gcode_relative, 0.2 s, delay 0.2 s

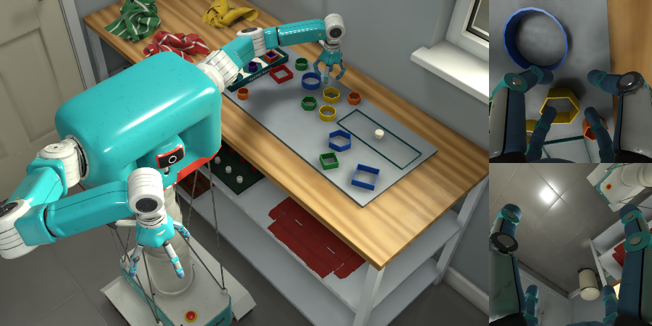R 431 -241 388, 0 0 -100, 0 100 0, 126, tips 0 -73 123, 72 0 123, 0 72 123, -72 0 123. L 41 778 76, 0 1 -100, -49 87 1, 54, tips 0 34 123, 34 0 123, 0 -33 123, -34 0 123. Base. Camera 1083 -558 1459, -50 44 -75, 67 74 -2

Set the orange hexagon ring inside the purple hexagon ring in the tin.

T1 G91 G1 X0.3 Y0.0 Z-0.1
T2 G91 G1 X39.8 Y6.1 Z-1.4 A0.0 B0.1 C4.6 S53.8
